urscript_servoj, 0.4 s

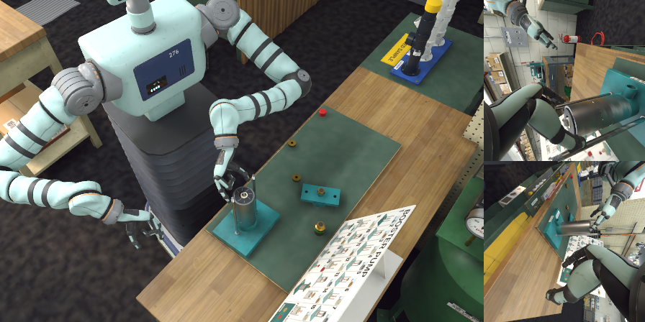R joints -5 71 0 131 85 -53 -36, 398 -308 163, 56 -15 -82, 27 96 0, 32, tips 13 8 105, 13 70 106, 5 37 62. L joints 60 27 -60 119 47 -90 26, 445 -47 197, 67 14 -73, -20 98 0, 49, tips 12 3 103, 13 -80 106, 5 -37 53. Torso joints 300. Base. Camera 949 -385 1144, -48 35 -80, 64 76 -5
servoj([-0.0798, 1.2459, -0.0034, 2.2777, 1.4788, -0.9318, -0.6228]) # right
rq_move(153) # right
set_thumb([0.013, 0.008, 0.105]) # right
set_index([0.013, 0.070, 0.106]) # right
set_middle([0.005, 0.037, 0.062]) # right
servoj([1.0497, 0.4793, -1.0523, 2.0827, 0.8257, -1.5665, 0.4597]) # left
rq_move(100) # left
set_thumb([0.012, 0.003, 0.103]) # left
set_index([0.013, -0.080, 0.106]) # left
set_middle([0.005, -0.037, 0.053]) # left
set_torso([0.300])
set_base([0.000, 0.000, 0.0000])

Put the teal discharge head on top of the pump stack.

servoj([-0.0772, 1.2457, -0.0057, 2.2775, 1.4775, -0.9332, -0.6205]) # right
rq_move(154) # right
set_thumb([0.013, 0.009, 0.105]) # right
servoj([1.0552, 0.6362, -0.8892, 2.1423, 1.0991, -1.5901, 0.4938]) # left
rq_move(131) # left
set_thumb([0.013, -0.003, 0.105]) # left
set_index([0.013, -0.077, 0.106]) # left
set_middle([0.005, -0.036, 0.062]) # left
set_base([0.000, 0.000, -0.0004])
